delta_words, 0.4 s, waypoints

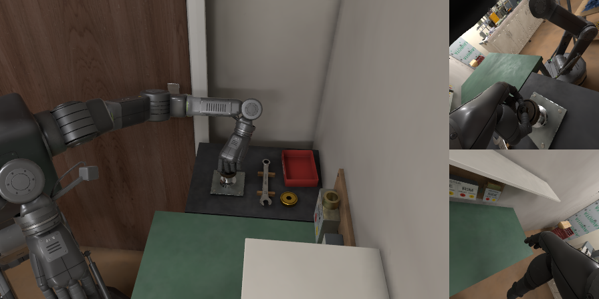R -252 681 380, 0 100 0, 57 0 -82, 96, tips 15 -12 123, 21 106 124, 4 106 125, -13 107 122, -28 104 102. L 17 985 973, 0 100 0, 55 0 84, 4, tips 17 -32 106, 19 -60 107, 7 -44 64, -10 -41 57, -21 -41 52. Base. Camera 1059, 0 68 74, 100 0 0

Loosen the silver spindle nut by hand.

R near 1 tipaway 0 L away 2 ccw 52 close 4t501496498i501506497m500499499r500500500l500499499 B500500500
